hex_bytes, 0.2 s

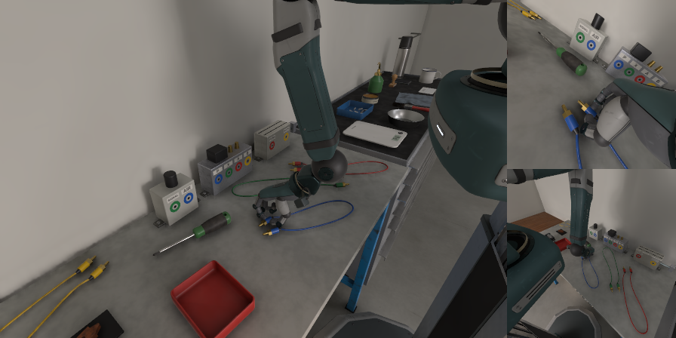R 28 508 524, -15 98 -14, -78 -3 62, 3, tips 18 34 106, 18 59 108, 6 44 65. Base. Camera 504, -1 54 84, 100 2 0

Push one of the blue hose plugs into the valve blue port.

82D81073E81A810826FFF8058537D28177B67D18007FC80D800800800
